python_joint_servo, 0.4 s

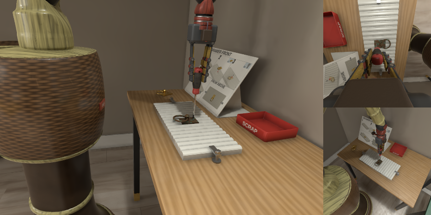R joints -8 28 9 113 0 29 83, 544 71 186, 0 0 -100, -96 -27 1, 31. Torso joints 363. Base. Camera 430 -694 358, -2 93 -37, 100 3 4
arm.servo_j([-0.137, 0.493, 0.157, 1.977, -0.007, 0.514, 1.441])
arm.gripper.move(0.031)
torso.move(0.363)
base.move(0.000, 0.000, 0.000)

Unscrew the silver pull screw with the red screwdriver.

arm.servo_j([-0.137, 0.500, 0.162, 1.976, -0.008, 0.501, 1.443])
arm.gripper.move(0.000)
